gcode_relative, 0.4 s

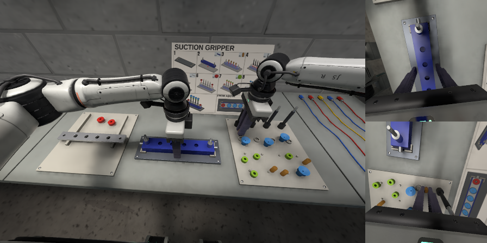R 501 -210 24, 0 0 -100, 100 -1 0, 12. L 416 37 17, 0 0 -100, 100 0 0, 64. Base. Head 3 47. Camera 149 5 444, 68 4 -74, 6 -100 0

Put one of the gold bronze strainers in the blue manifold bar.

T1 G91 G1 X-0.8 Y1.4 Z47.2 A0.0 B0.0 C0.0 S0.0
T2 G91 G1 X-0.2 Y1.0 Z49.1
